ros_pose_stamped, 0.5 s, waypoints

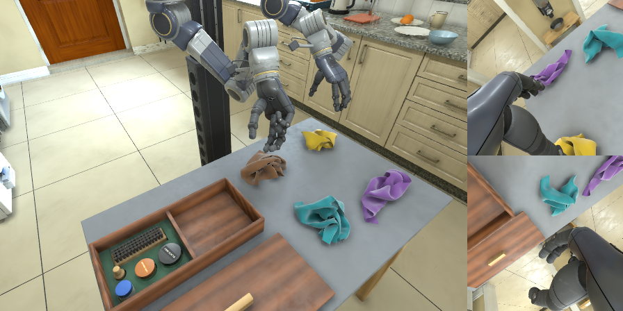R 580 -218 293, 55 -71 -45, 22 63 -74, 46, tips 15 16 124, 24 77 125, 6 77 125, -10 40 66, -21 39 59. L 455 137 230, 0 0 -100, -100 0 0, 96, tips 15 12 123, 21 -106 124, 4 -106 125, -13 -107 122, -28 -104 102. Base. Camera 954 -519 654, -65 39 -65, 53 85 -3
right_pose: {position: {x: 0.5797, y: -0.2179, z: 0.2928}, orientation: {x: -0.027, y: 0.850, z: -0.427, w: 0.308}}
right_gripper: {position: 0.0456}
right_thumb: {thumb_x: 0.0152, thumb_y: 0.0163, thumb_z: 0.1244}
right_index: {index_x: 0.0239, index_y: 0.0769, index_z: 0.1253}
right_middle: {middle_x: 0.0065, middle_y: 0.0771, middle_z: 0.1254}
right_ring: {ring_x: -0.0102, ring_y: 0.0402, ring_z: 0.0657}
right_little: {little_x: -0.0213, little_y: 0.0387, little_z: 0.0593}
left_pose: {position: {x: 0.4547, y: 0.1366, z: 0.2297}, orientation: {x: 0.708, y: -0.707, z: 0.000, w: 0.001}}
left_gripper: {position: 0.0960}
left_thumb: {thumb_x: 0.0151, thumb_y: 0.0120, thumb_z: 0.1231}
left_index: {index_x: 0.0211, index_y: -0.1057, index_z: 0.1242}
left_middle: {middle_x: 0.0040, middle_y: -0.1062, middle_z: 0.1253}
left_ring: {ring_x: -0.0125, ring_y: -0.1069, ring_z: 0.1215}
left_little: {little_x: -0.0281, little_y: -0.1044, little_z: 0.1022}
base: {forward: 0.0000, left: 0.0000, turn_left: 0.000}

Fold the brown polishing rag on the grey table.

right_pose: {position: {x: 0.5740, y: -0.2286, z: 0.2457}, orientation: {x: 0.093, y: 0.890, z: -0.336, w: 0.294}}
right_gripper: {position: 0.0457}
right_thumb: {thumb_x: 0.0145, thumb_y: 0.0157, thumb_z: 0.1244}
right_ring: {ring_x: -0.0102, ring_y: 0.0402, ring_z: 0.0658}
right_little: {little_x: -0.0210, little_y: 0.0387, little_z: 0.0593}
left_pose: {position: {x: 0.4546, y: 0.1362, z: 0.2297}, orientation: {x: 0.708, y: -0.707, z: 0.000, w: 0.000}}
base: {forward: 0.0001, left: 0.0002, turn_left: 0.000}
